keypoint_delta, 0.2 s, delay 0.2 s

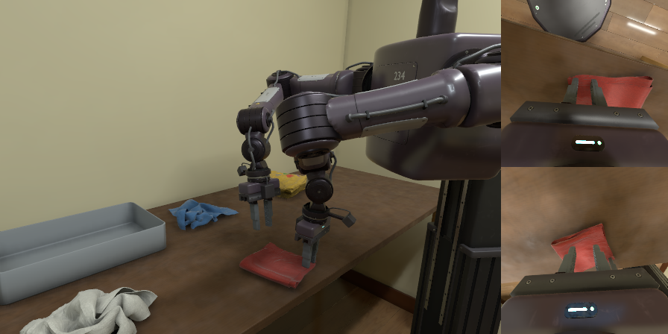R 41 376 842, 11 98 -14, 80 0 60, 33. L 165 454 786, -5 100 3, -60 -1 -80, 23. Base. Camera 1271, 0 25 97, 100 -2 0

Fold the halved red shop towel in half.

R500500500500500500500500500 L503502503496499495504499506 B500500500
